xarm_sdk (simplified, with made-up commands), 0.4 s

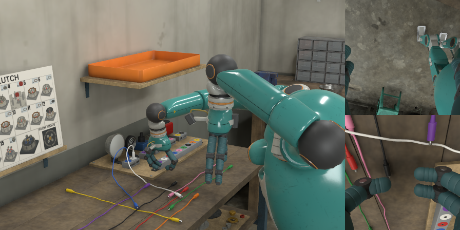R 532 -200 71, -6 -19 -98, 95 -30 0, 26, tips 0 -22 129, 12 21 130, -12 21 131. L 233 371 325, 0 0 -100, 0 -100 0, 126, tips 0 75 145, 12 -74 147, -12 -74 147. Base. Camera 67 1460 752, 24 -93 -26, -97 -25 0
right.set_servo_cartesian([532.1, -200.2, 71.3, 179.8, 11.2, 72.4])
right.set_gripper_position(176)
right.move_thumb(0.0, -22.1, 129.5)
right.move_index(11.5, 21.2, 130.3)
right.move_middle(-11.5, 21.2, 130.5)
left.set_servo_cartesian([232.6, 370.6, 325.1, -180.0, -0.1, 0.0])
left.set_gripper_position(850)
left.move_thumb(0.0, 75.1, 145.4)
left.move_index(11.5, -74.0, 146.6)
left.move_middle(-11.5, -74.0, 146.6)
base.move(0.0, 0.0, 0.0)

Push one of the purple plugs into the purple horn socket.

right.set_servo_cartesian([532.2, -200.1, 71.3, 179.8, 11.2, 72.4])
right.move_thumb(0.0, -22.0, 129.5)
right.move_index(11.5, 21.0, 130.3)
right.move_middle(-11.5, 21.8, 130.5)
left.set_servo_cartesian([232.6, 370.3, 325.2, -180.0, -0.1, 0.0])
base.move(25.3, 33.2, -0.1)
